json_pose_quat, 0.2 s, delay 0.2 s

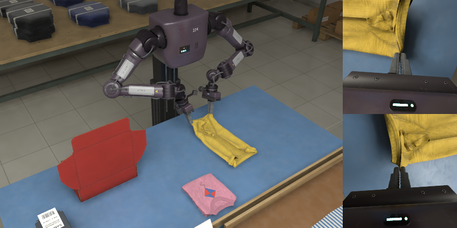R 280 -92 76, 28 22 -94, 96 -7 27, 3. L 271 59 76, 27 -23 -93, -96 -6 -26, 4. Base. Camera 1588 -1091 1350, -67 45 -60, 56 83 -1
{"right": {"position": [0.280, -0.092, 0.076], "rotation": [0.016, 0.709, 0.682, 0.179], "gripper": 0.003}, "left": {"position": [0.271, 0.059, 0.076], "rotation": [0.013, -0.706, 0.685, -0.180], "gripper": 0.004}, "base": [0.000, 0.000, 0.000]}

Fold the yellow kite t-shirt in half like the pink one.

{"right": {"position": [0.303, -0.091, 0.108], "rotation": [0.033, 0.707, 0.676, 0.206], "gripper": 0.002}, "left": {"position": [0.293, 0.060, 0.108], "rotation": [0.033, -0.705, 0.679, -0.203], "gripper": 0.001}}
